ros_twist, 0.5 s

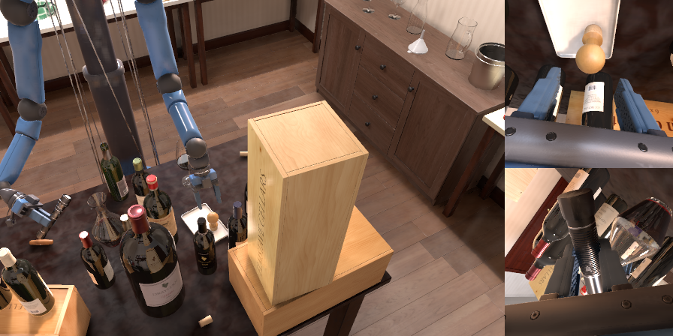R 538 -343 923, 74 61 -28, -57 35 -75, 27. L 660 221 900, 46 1 -89, -2 100 0, 66. Base. Camera 1675 -48 2188, -63 28 -73, 39 92 1

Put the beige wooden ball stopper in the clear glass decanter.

right_twist: {linear: {x: 0.000, y: 0.000, z: 0.000}, angular: {x: 0.00, y: 0.00, z: 0.00}}
right_gripper: {position: 0.000}
left_twist: {linear: {x: 0.040, y: 0.000, z: -0.094}, angular: {x: 0.00, y: 0.00, z: 0.00}}
left_gripper: {position: 0.066}
cmd_vel: {linear: {x: 0.000, y: 0.000}, angular: {z: 0.000}}
